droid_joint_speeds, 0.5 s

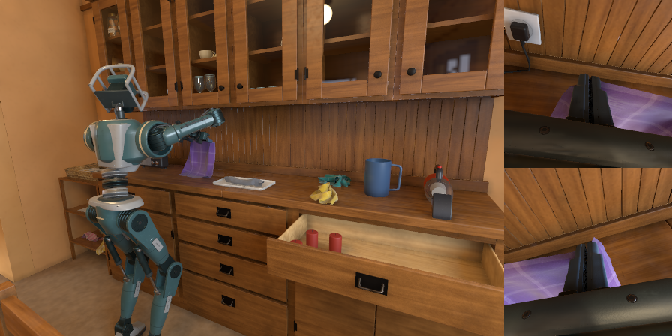R joints 111 32 -110 114 -145 76 100, 580 -114 422, 91 -7 -41, -8 -100 0, 2. L joints 93 31 -90 109 29 -75 -98, 597 68 422, 91 -8 -41, -8 -100 0, 2. Torso joints 437. Base. Camera -851 -1266 599, 85 50 -20, 50 -87 -3

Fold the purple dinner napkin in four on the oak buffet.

[0.05, -0.01, -0.03, 0.00, -0.42, 0.08, 0.11, 0.97, 0.03, 0.00, -0.01, -0.01, -0.45, 0.05, 0.12, 0.97, 0.002, 0.000, 0.000, 0.000]
